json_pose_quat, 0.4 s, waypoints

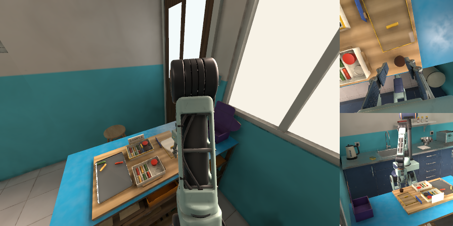R 397 -208 95, 0 1 -100, -1 -100 -1, 54. Base. Camera -2 90 687, 75 -42 -51, -49 -87 0
{"arm": {"position": [0.397, -0.208, 0.095], "rotation": [0.006, -1.000, 0.007, 0.001], "gripper": 0.054}, "base": [0.000, 0.000, 0.000]}

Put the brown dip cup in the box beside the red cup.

{"arm": {"position": [0.392, -0.224, 0.076], "rotation": [0.002, -1.000, 0.007, 0.002]}}
